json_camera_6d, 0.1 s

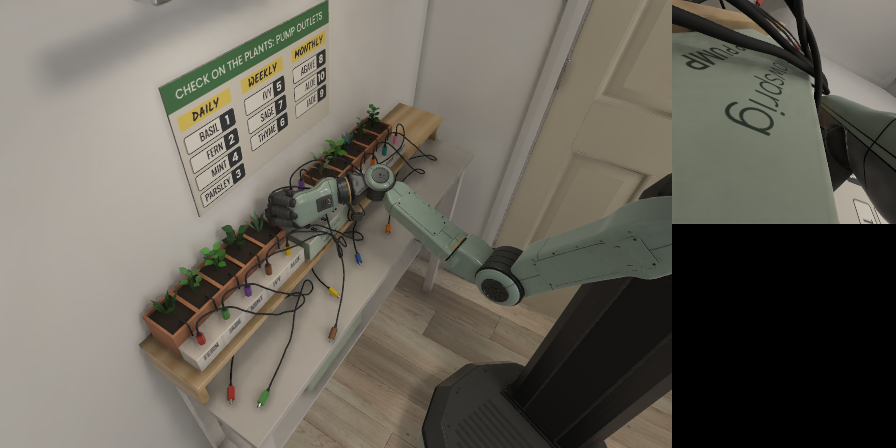R -158 -45 1014, -91 -15 38, -40 55 -73, 0, tips 22 49 127, 26 62 130, 8 53 80, -14 49 72. Base. Camera 884, 0 -70 -72
{"arm": {"position": [-0.158, -0.045, 1.014], "rotation": [0.103, 0.819, 0.564, -0.397, 0.554, -0.732], "gripper": 0.000, "thumb": [0.022, 0.049, 0.127], "index": [0.026, 0.062, 0.130], "middle": [0.008, 0.053, 0.080], "ring": [-0.014, 0.049, 0.072]}, "base": [0.000, 0.000, 0.000]}

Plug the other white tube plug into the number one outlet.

{"arm": {"position": [-0.159, -0.039, 1.022], "rotation": [0.114, 0.821, 0.559, -0.399, 0.553, -0.731], "gripper": 0.000, "thumb": [0.022, 0.050, 0.127], "index": [0.025, 0.059, 0.129], "middle": [0.008, 0.053, 0.083], "ring": [-0.014, 0.049, 0.074]}, "base": [0.000, 0.000, 0.000]}
